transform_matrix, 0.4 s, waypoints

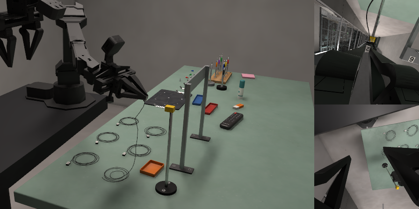R 270 -82 357, -2 4 -100, -2 100 4, 66. L 527 47 265, 95 -22 -23, 23 97 -1, 8. Camera 771 -713 541, -25 90 -35, 96 28 5
right matrix: -1.000 -0.017 -0.023 0.270 -0.017 0.999 0.038 -0.082 0.022 0.038 -0.999 0.357; gripper: 0.066
left matrix: -0.230 0.226 0.947 0.527 0.040 0.974 -0.223 0.047 -0.972 -0.013 -0.233 0.265; gripper: 0.008

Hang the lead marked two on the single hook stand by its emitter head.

right matrix: -1.000 -0.017 -0.022 0.270 -0.018 0.999 0.039 -0.082 0.021 0.040 -0.999 0.357
left matrix: -0.228 0.227 0.947 0.529 0.044 0.974 -0.223 0.047 -0.973 -0.009 -0.231 0.266; gripper: 0.000
